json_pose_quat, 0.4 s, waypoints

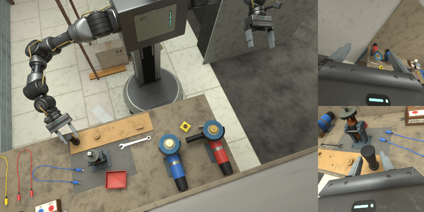R 449 -592 880, 83 23 -50, 26 -97 0, 50. L 492 339 1189, 89 -25 -37, -14 -94 31, 110. Base. Camera 877 -285 1873, -39 15 -91, 38 92 -1
{"right": {"position": [0.449, -0.592, 0.880], "rotation": [0.066, -0.859, -0.113, -0.494], "gripper": 0.050}, "left": {"position": [0.492, 0.339, 1.189], "rotation": [0.169, 0.828, 0.026, 0.534], "gripper": 0.110}, "base": [0.000, 0.000, 0.000]}

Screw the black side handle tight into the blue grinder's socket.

{"right": {"position": [0.454, -0.591, 0.877], "rotation": [0.065, -0.859, -0.113, -0.495]}}
